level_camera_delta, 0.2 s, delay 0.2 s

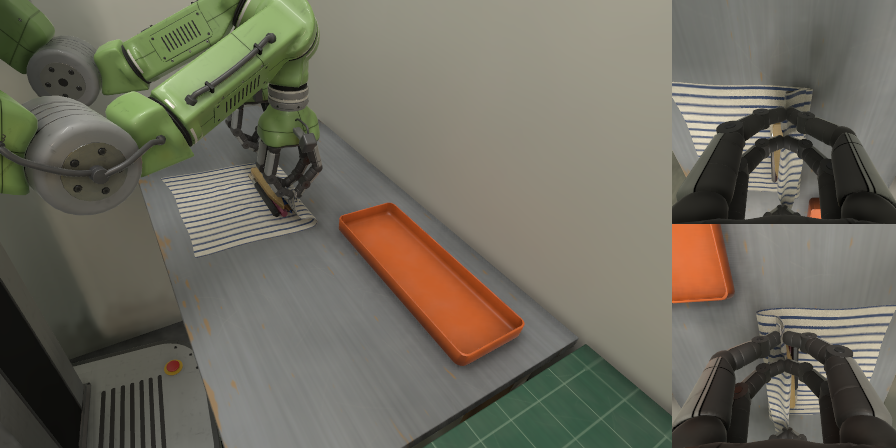R -54 377 582, 0 100 1, -89 1 -46, 0, tips 18 -9 144, 18 6 143, -18 5 143, -18 -4 143. L -140 378 744, 1 100 0, 89 -1 46, 0, tips 18 7 144, 18 -4 142, -18 -5 142, -18 5 142. Base. Camera 448, 5 61 79, 100 -7 0

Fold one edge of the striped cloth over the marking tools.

R464538480499500501500t500500498i500497497m500498497r500501497 L467537482500500501543t500526503i500471504m500473504r500527504 B500500500
